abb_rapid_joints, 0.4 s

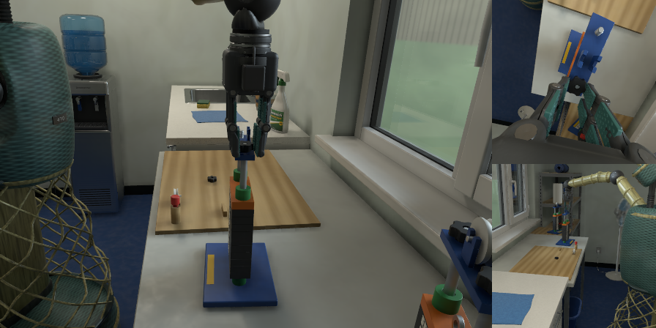R joints 135 20 14 61 -25 -76 68, 920 -396 312, 0 0 -100, 92 40 0, 27. Torso joints 619. Base. Camera 1065 -971 494, -23 91 -35, 97 26 4
MoveAbsJ [134.6,20.3,13.8,61.2,-24.6,-76.0,68.2], vmax, fine, tool0;
g_MoveTo 27.4;
Set_torso [618.7];
Set_base [0.0,0.0,0.0];

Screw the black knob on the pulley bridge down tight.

MoveAbsJ [137.3,15.8,4.4,64.5,-15.2,-72.6,110.8], vmax, fine, tool0;
g_MoveTo 12.5;
